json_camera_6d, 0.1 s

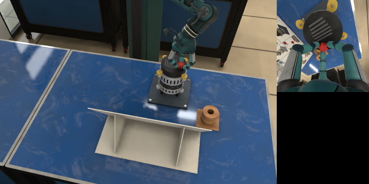R 180 -119 1080, 1 63 78, 96 -23 18, 26, tips 0 -20 152, 19 11 152, -18 11 152. Base. Camera 981, -1 -63 -78
{"arm": {"position": [0.180, -0.119, 1.080], "rotation": [-0.295, -0.743, 0.600, 0.955, -0.234, 0.180], "gripper": 0.026, "thumb": [0.000, -0.020, 0.152], "index": [0.019, 0.011, 0.152], "middle": [-0.018, 0.011, 0.152]}, "base": [0.000, 0.000, 0.000]}

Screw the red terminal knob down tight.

{"arm": {"position": [0.181, -0.119, 1.080], "rotation": [-0.433, -0.702, 0.566, 0.901, -0.346, 0.261], "gripper": 0.027, "thumb": [0.000, -0.021, 0.152], "index": [0.020, 0.011, 0.152], "middle": [-0.019, 0.012, 0.152]}, "base": [0.000, 0.000, 0.000]}
